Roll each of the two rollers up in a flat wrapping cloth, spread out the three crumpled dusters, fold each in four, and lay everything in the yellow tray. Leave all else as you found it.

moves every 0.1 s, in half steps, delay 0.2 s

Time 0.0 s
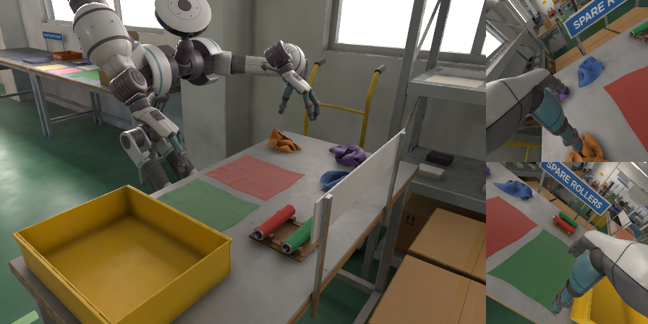C525 R436617500500600500583500444119t521486652i530630654m506630655e356479563 L550607596500600500417500556119t522514652i530370654m506370654e564585716

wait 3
Re490504499
hold
Re488506496
hold
hold
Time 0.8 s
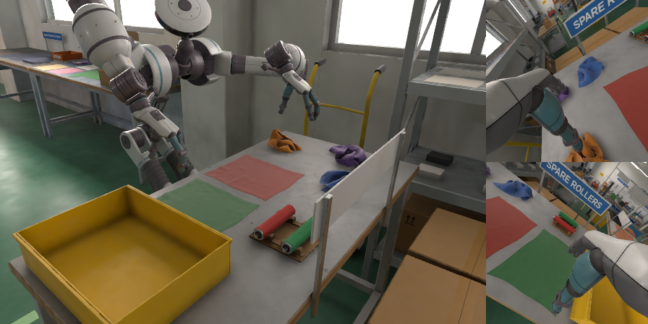C525 R436617500500600500583500444119t521486652i530630654m506630655e355479563 L550607596500600500417500556119t522514652i530370654m506370654e564585716

Re490506497
hold
hold
Re488506498
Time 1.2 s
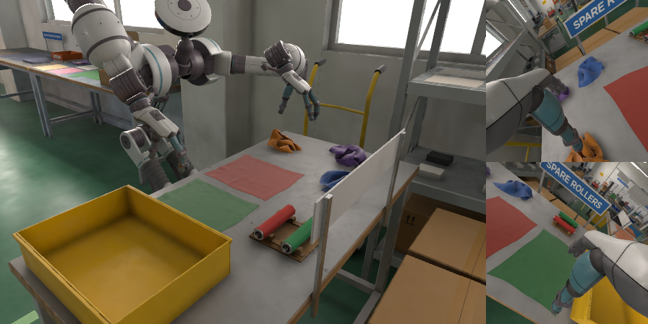C525 R436617500500600500583500444119t521486652i530630654m506630655e353480563 L550607596500600500417500556119t522514652i530370654m506370654e564585716

hold
Re484508496
hold
hold
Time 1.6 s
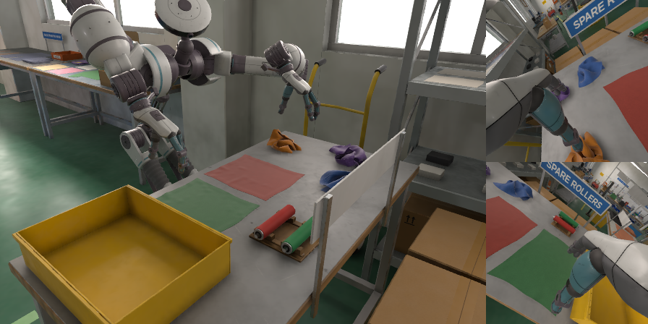C525 R436617500500600500583500444119t521486652i530630654m506630655e351481562 L550607596500600500417500556119t522514652i530370654m506370654e564585716

Re492506499
R502500500
hold
hold
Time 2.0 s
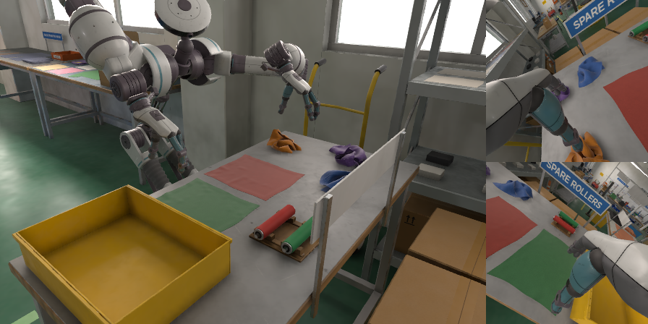C525 R436617500500600500583500444119t521486652i530630654m506630655e349482562 L550607596500600500417500556119t522514652i530370654m506370654e564585716

hold
hold
R506500501 L506500503 B499499500
R514500504 L512500504 B497496499
R520500505 L519500507 B495494498
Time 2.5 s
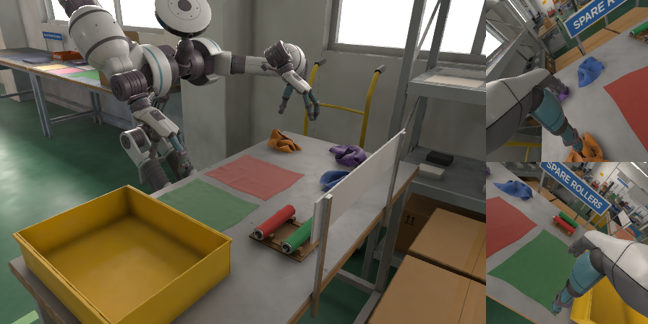C525 R436617500500600500583500444119t521486652i530630654m506630655e349482562 L550607596500600500417500556119t522514652i530370654m506370654e564585716

R524500505500498500500 L521500509 B493492498
R529500506 L525500511500498500500 B491490498
R533500509 L529500512 B490489497
R533500509 L531500512 B490489497
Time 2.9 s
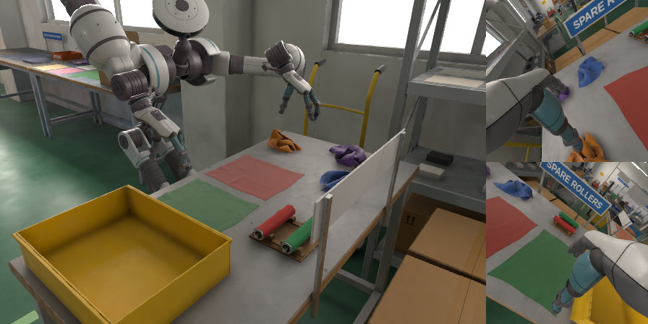C525 R436617500500600500583500444119t521486652i530630654m506630655e350481561 L550607596500600500418500557119t522514652i530370654m506370654e561585717

R531500508 L531500512 B491490497
R529500506500498498500 L527500512 B493491498
R524500503 L519500507 B495493498
R514500502 L514500504500498500500 B496496499
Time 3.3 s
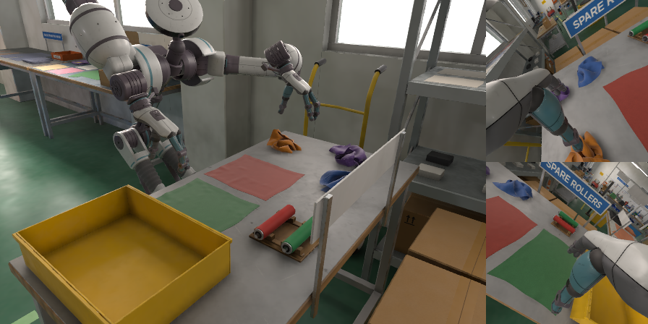C525 R436617500500600500583500444119t521486652i530630654m506630655e351479559 L550607596500600500418500557119t522514652i530370654m506370654e556586719

R506500501
hold
hold
hold
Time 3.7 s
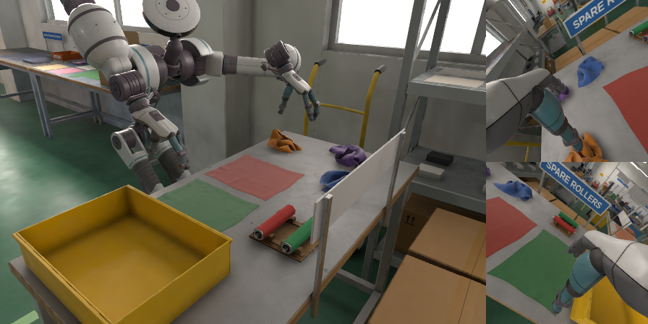C525 R436617499500600501583500444119t521486652i530630654m506630655e350479558 L549607596500600500417500556119t522514652i530370654m506370654e553586719

R500502498
hold
hold
hold
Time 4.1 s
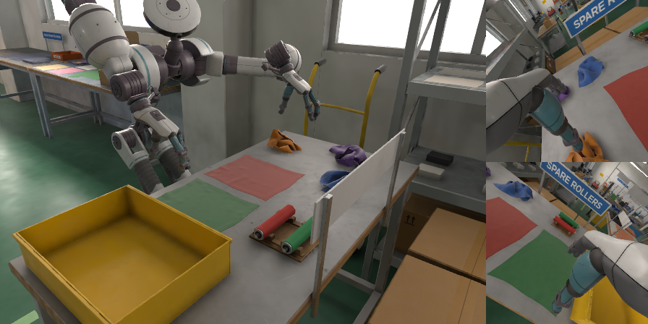C525 R436617500500600501583500444119t521486652i530630654m506630655e351479558 L550607596500600500417500556119t522514652i530370654m506370654e553586719

hold
hold
R500498498
R501496496500500498500
R501494492499502494500
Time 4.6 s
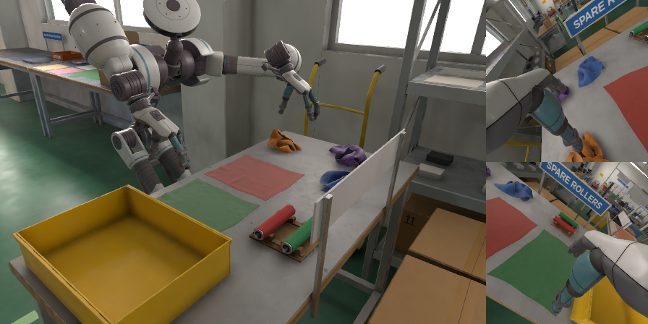C525 R436617500500600501583500444119t521486652i530630654m506630655e351479558 L550607596500600500417500556119t522514652i530370654m506370654e553586719

R500490488497502492500
R500486484497504492500
R501484480497504490500
R501482476498504488500
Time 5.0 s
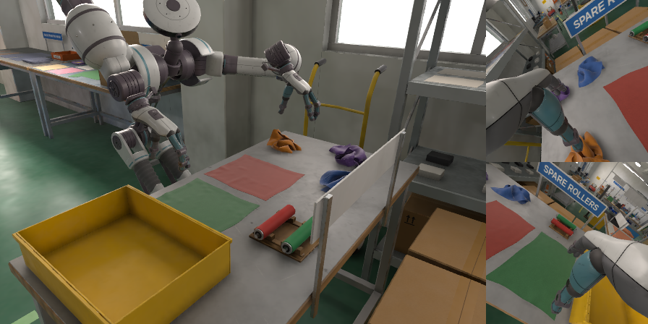C525 R436615498504600500582497443119t521486652i530630654m506630655e348480557 L550607596500600500417500556119t522514652i530370654m506370654e553586719

R500480472496504485500
R498478469496506483500
R498476467495508481500
R497474463495508481500e443534490
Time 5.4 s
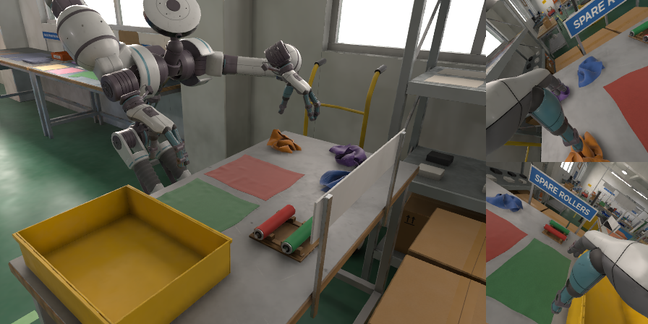C525 R437611492514599497579487441119t521486652i530630654m506630655e340483556 L550607596500600500417500556119t522514652i530370654m506370654e553586719

R497472461495508479500
R496472457495510477500
R492474455493510477500
R492474453493512477500e437554485
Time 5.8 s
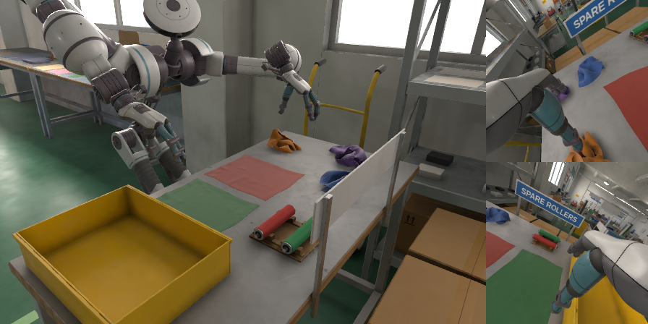C525 R438605485528596493573474437119t521486652i530630654m506630655e328490554 L550607596500600500417500556119t522514652i530370654m506370654e553586719

R492474453493512477500e438560483
R493476451495514477500e440566484
R491480450495514477500e442572482
R491484448495514477500e446578479
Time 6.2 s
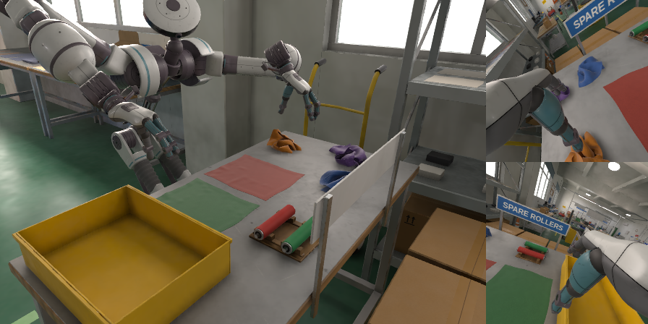C525 R437599474543589486562460432119t521486652i530630654m506630655e316501551 L550607596500600500417500556119t522514652i530370654m506370654e553586719

R493488449495516477500e451582477
R497494449497516477500e457588474
R501498452499516480500e463592473
R504500454501516480500e472596470
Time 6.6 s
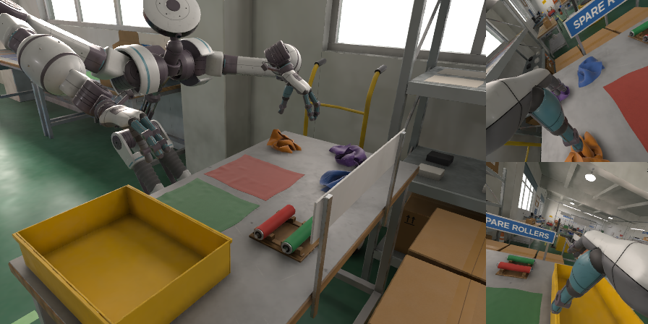C525 R436595463555581479547449427119t521486652i530630654m506630655e305517546 L550607596500600500417500556119t522514652i530370654m506370654e553586719

R510506457502516482500e478598469
R518510460502514484500e489598466
R525516463504512486500e499598464
R533518468506512487500e507600463
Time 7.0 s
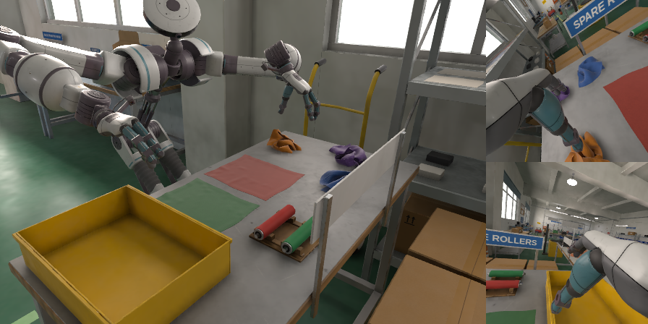C525 R437595454562574474533445423119t521486652i530630654m506630655e298536540 L550607596500600500417500556119t522514652i530370654m506370654e553586719

R542520473508510489500e515598462
R549520479509508491500e526594461
R557520482509508493500e538588459
R563520484508506497500e544580460
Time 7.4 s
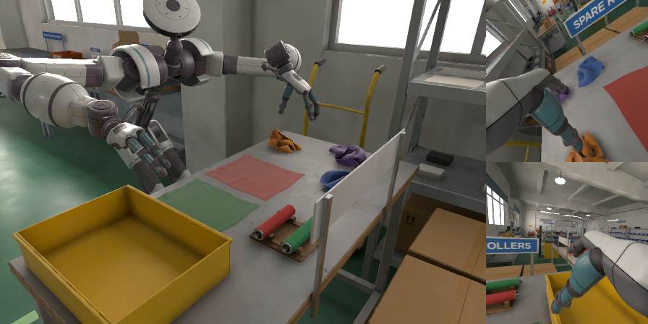C525 R445599447567569473521447418119t521486652i530630654m506630655e300556533 L550607596500600500417500556119t522514652i530370654m506370654e553586719

R570518489508504499500
R575516496510502503500
R582514505509500505500e568560459
R587508512509496507500
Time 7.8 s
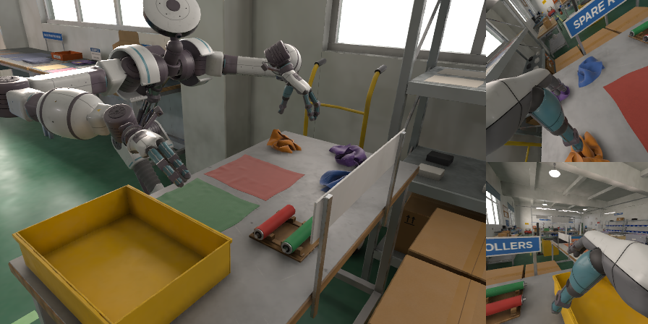C525 R459603445567570475517453413119t521486652i530630654m506630655e309573525 L550607596500600500417500556119t522514652i530370654m506370654e553586719

R600500522509492507500
R607500533511490510500e590538462
R598496536509490511500e585522467
R588490536506488515500
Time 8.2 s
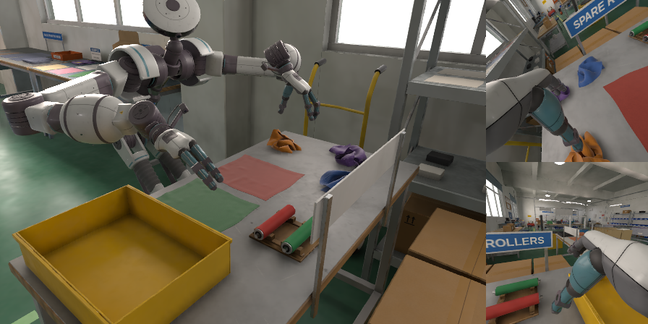C525 R478604449564575483523460411119t521486652i530630654m506630655e324585517 L550607596500600500417500556119t522514652i530370654m506370654e553586719

R569490530503488521500
R552490521500490526500
R544488520500488528500e569488481
R541486522500486530500
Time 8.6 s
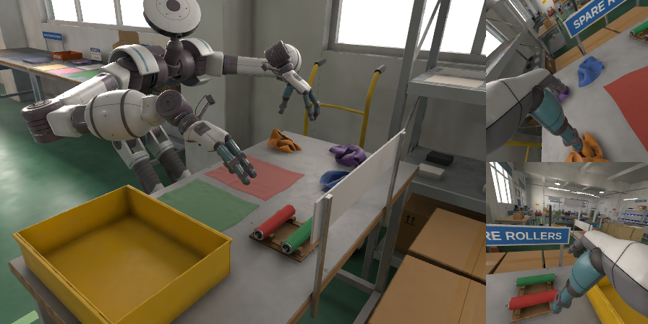C525 R494603456555583491534467412119t521486652i530630654m506630655e342589511 L550607596500600500417500556119t522514652i530370654m506370654e553586719

R537482525500486528500
R534482533500484526500
R530478534500484526500e560476490
R528476534500482526500e558472492
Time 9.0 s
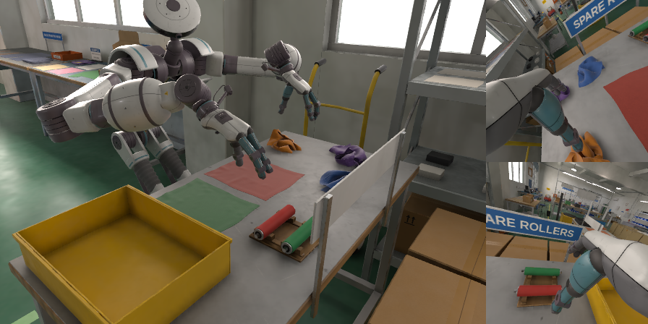C525 R501601460540592495547475415119t521486652i530630654m506630655e356587508 L550607596500600500417500556119t522514652i530370654m506370654e553586719

R526474534501482524500e549472495
R521474535501482520500
R518474533499484520500
R516474530500484518500
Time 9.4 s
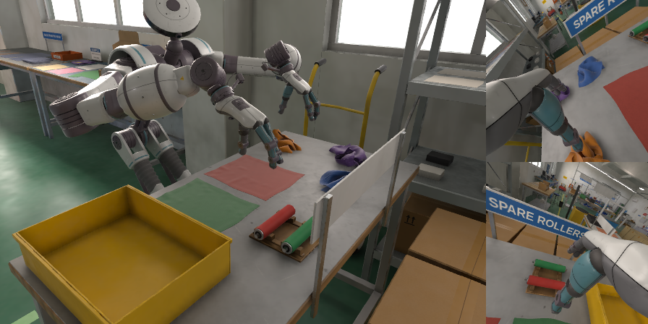C525 R506597468523597499561485422119t521486652i530630654m506630655e367582506 L550607596500600500417500556119t522514652i530370654m506370654e553586719

R514476528500484516500
R511478526500486514500e528478500
R509480523500488512500e526474500
R505482519501490510500
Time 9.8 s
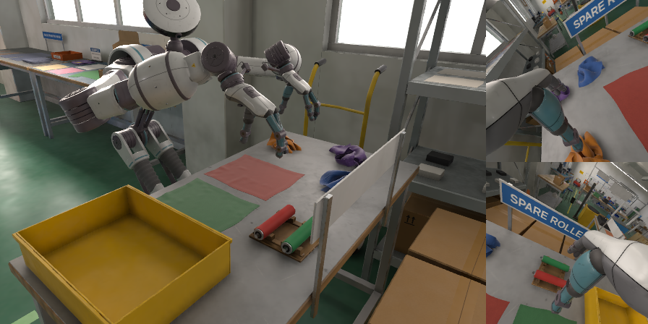C525 R508592474510600500571493430119t521486652i530630654m506630655e376578506 L550607596500600500417500556119t522514652i530370654m506370654e553586719

R506486517499492508500
R504488513499492506500
R503492508
R501496504502498502500
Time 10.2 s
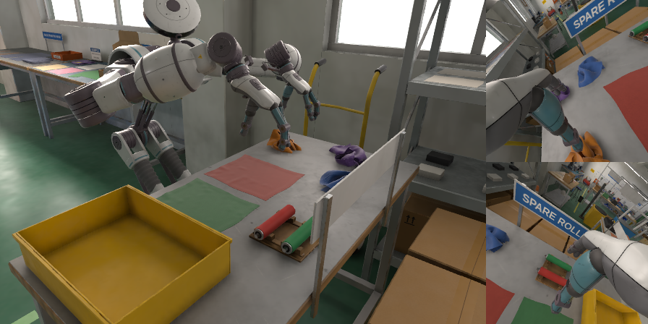C525 R510588479502600500577499437119t521486652i530630654m506630655e380574506 L550607596500600500417500556119t522514652i530370654m506370654e553586719

hold
hold
hold
L502500500
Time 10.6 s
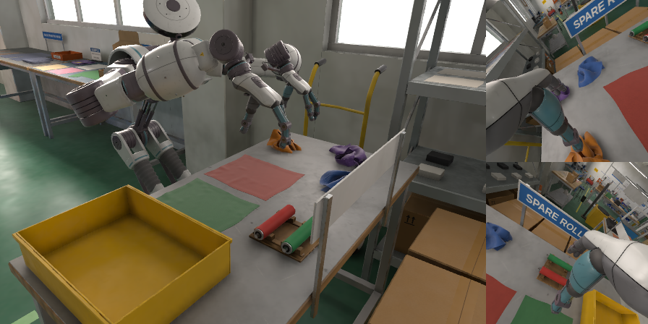C525 R510587480500600500578500438119t521486652i530630654m506630655e382573506 L550607596500600500417500556119t522514652i530370654m506370654e553586719

R504500501 L504500503 B499499500
R510500501 L508500503 B498497499
R514500504 L511500506 B497496499
R516500504 L513500506 B496495499
R519500507 L515500506 B494494498
R523500509498498500500 L519500509500498500500 B493493498
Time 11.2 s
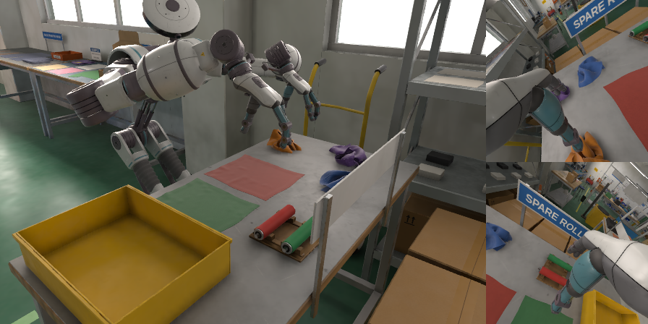C525 R510587480500600500578500438119t521486652i530630654m506630655e382573506 L550607596500600500417500556119t522514652i530370654m506370654e552586719

R525500509 L523498509 B493492498
R529500510 L525498511 B493491498
R533500509 L529500512 B492491497
R535500509500498500500e530490504 L533502513 B491490497
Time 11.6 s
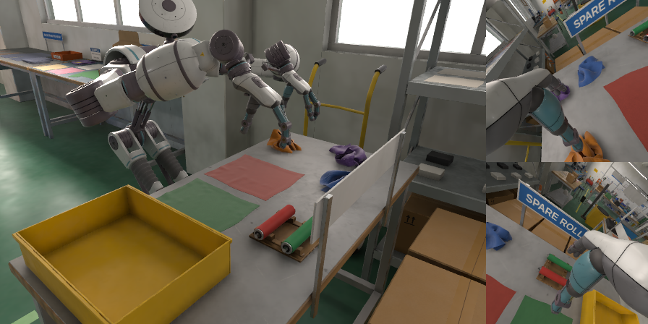C525 R510587480500600500578500438119t521486652i530630654m506630655e382573506 L550607596500600500417500556119t522514652i530370654m506370654e548586720

R539500513 L534500515500498500500 B490489497
R539498513 L534500515 B489488497
R541500514 L534500515 B489488496
R543498512500498500500 L536500515e499494524 B489488496
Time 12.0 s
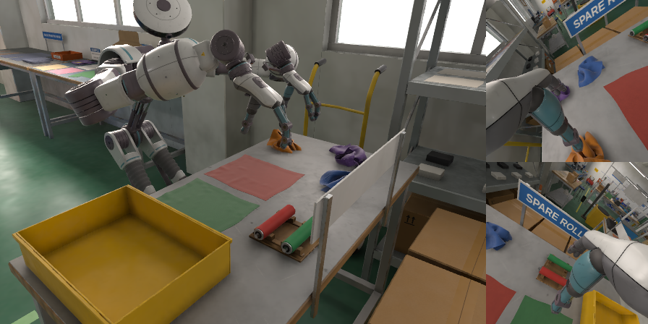C525 R510587480500600500578500438119t521486652i530630654m506630655e381572506 L550607596500600500417500556119t522514652i530370654m506370654e543586721

R544500514 L538500515500498500500 B489487497
R544500516 L538500515 B488487497
R543500514 L538500517 B488487496
R543500514 L536500517498498498500 B488487496
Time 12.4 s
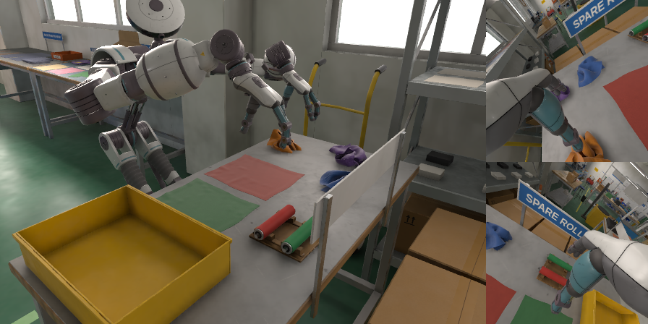C525 R510587480500600500578501438119t521486652i530630654m506630655e381572506 L550607596500600500417500557119t522514652i530370654m506370654e536586722

R543500514500498500500 L538500517 B489487497
R544500514e537488511 L536500515500498500500 B489487497
R543500512498498500500 L536500515e498496514 B490488496
R539500511 L535500513e498494514 B490489496
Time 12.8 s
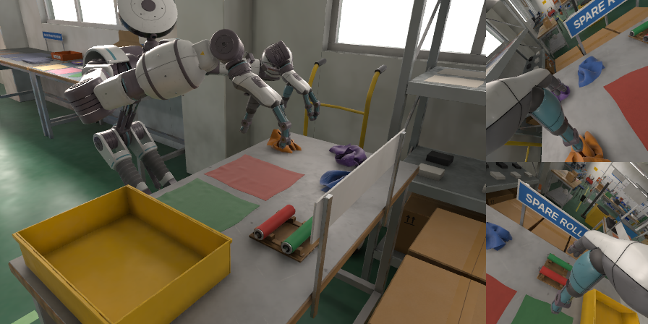C525 R510587481500600501578501438119t521486652i530630654m506630655e381571507 L550607597500600500417501556119t522514652i530370654m506370654e529586723

R537496513 L533498513 B490489497
R535504513500498498500 L530504514500498500500 B490490498
R533500511 L529500512 B491490498
R529500508 L525500511 B493491497
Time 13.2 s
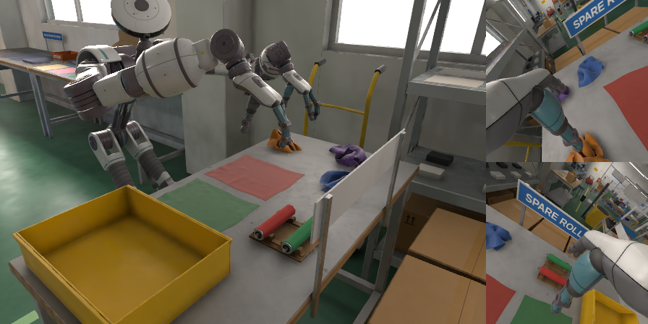C525 R510587480499600500578501437119t521486652i530630654m506630655e380568508 L550607596500600500418500557119t522514652i530370654m506370654e523585722

R527500508 L523500509 B494492498
R523500507 L521500507 B494494498
R519500507 L519502507500498500500 B495495498
R515498506 L513500508 B496495498
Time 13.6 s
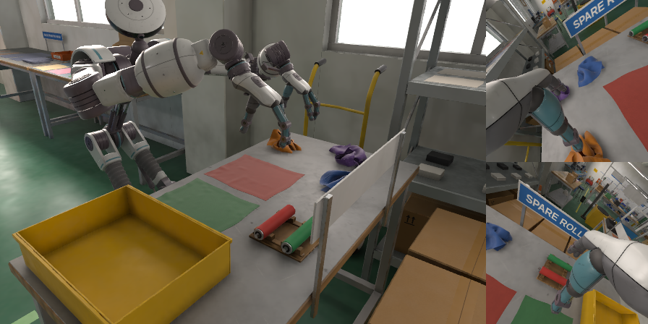C525 R510587481500600500578500438119t521486652i530630654m506630655e380568509 L550607597500600500418500557119t522514652i530370654m506370654e518586722

R512500504 L509498505 B497496499
R508502501 L506500501 B498497500
R504502501 L504502501
hold
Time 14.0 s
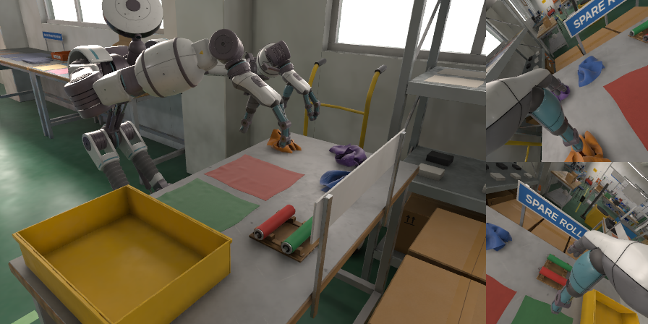C525 R510587481500600500578500437119t521486652i530630654m506630655e380568510 L550607597500600500417500556119t522514652i530370654m506370654e515586722

hold
hold
hold
R503508494t500501500i500499500m500499500
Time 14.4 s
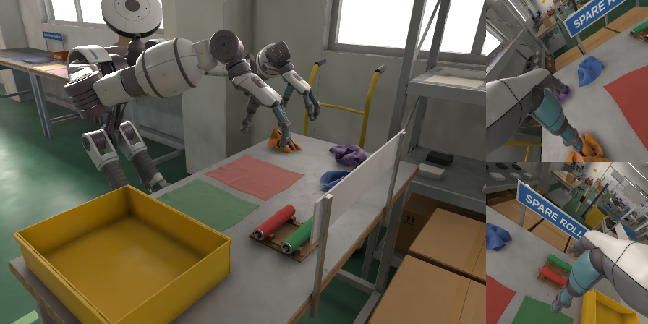C525 R510587481500600500578500437119t521486652i530630654m506630655e380568510 L550607597500600500417500556119t522514652i530370654m506370654e515586722

R506520489t500504501i500496501m500496500
R511532481t500507501i500493501m500492500
R513538476t500509501i500491501m500490500
R516544472t500510500i500491500m500490500
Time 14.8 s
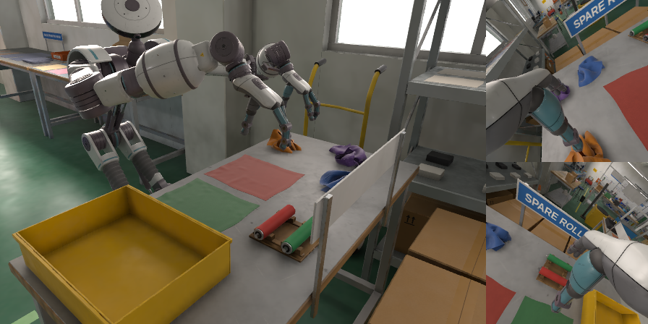C525 R510589480500600500578500437119t521488652i530628654m506629654e380569510 L550607597500600500417500556119t522514652i530370654m506370654e515586722

R514550470t500510500i500491500m500490500
R514550470t500510500i500490500m500490500
R515548468t500510500i500490500m500489500
R516548470t500511500i500490500m500489500
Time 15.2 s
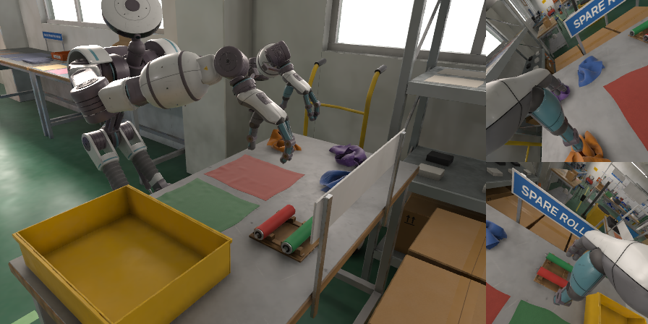C525 R514598474500600500578500437094t522501653i530615655m506616654e383573511 L550607597500600500417500556119t522514652i530370654m506370654e515586722

R516550470t500501500i500501500m500499500e517512508
R516550470t500508500i500496500m500498500
R514550472498498500500t499500500i500499500m500498500
R511554479t500503500i500497500m500495500
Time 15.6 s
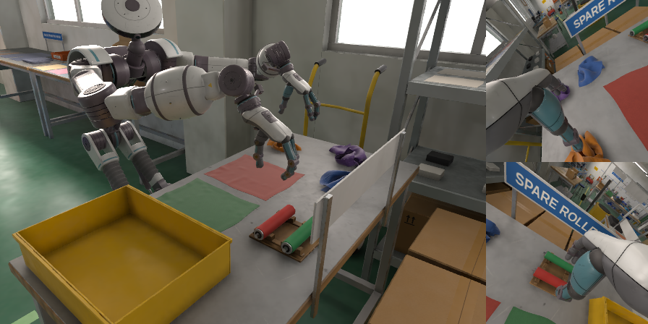C525 R517608468500600501578500437073t522512653i530605655m506604654e387577513 L550607597500600500417500556119t522514652i530370654m506370654e515586722

R508556483t500503500i500496500m500495500
R506558489t500503500m500497500
R503558494t500505500m500498500
R500554498t501515498i500491499m500494499
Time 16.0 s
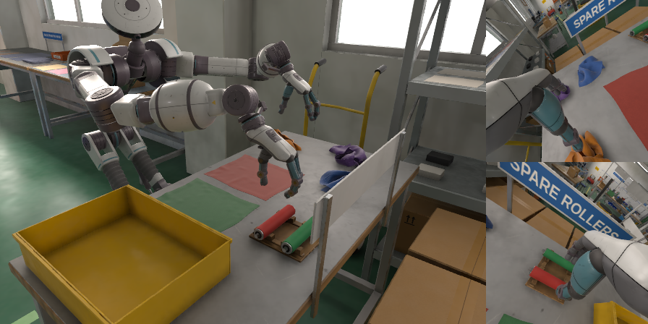C525 R519619463500600500579500438066t521515653i530602655m506601655e391581515 L550607597500600500417500556119t522514652i530370654m506370654e515586722

R500544500t500501500i500498500m500499500
R500532500t500495500i500502500m500502500
R500520500e496504499
R500510500
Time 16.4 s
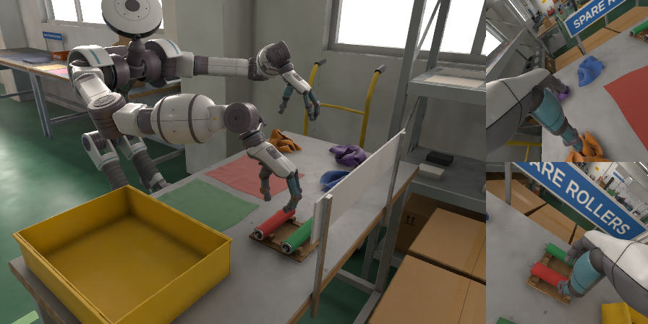C525 R520630462500600500579500438050t522525653i530595655m506596654e391587515 L550607597500600500417500556119t522514652i530370654m506370654e515586722

hold
hold
hold
R500508500t500503500i500498500m500498500
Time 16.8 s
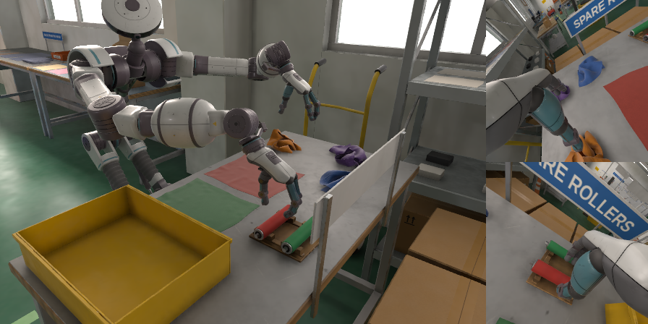C525 R520633462500600500579500438062t521517653i530599655m506600654e390587515 L550607597500600500417500556119t522514652i530370654m506370654e515586722

R500520500t500505500i500495500m500495500
R500532500
R500540500t500507500i500496500m500498500
R502540500t499500500i500499500m500499500
